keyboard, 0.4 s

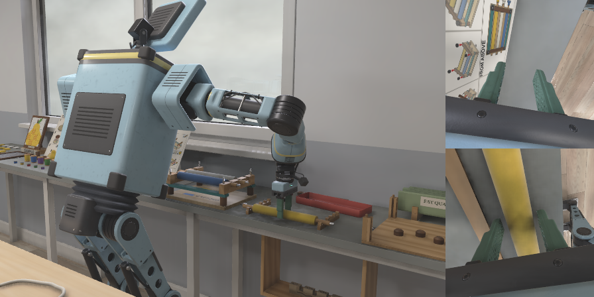R 225 487 1562, 0 100 -1, -59 -1 -81, 48. L -361 342 2066, 0 100 0, -59 0 -81, 40. Base. Camera 1274, 0 16 99, 100 -1 0

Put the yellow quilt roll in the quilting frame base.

R> x40
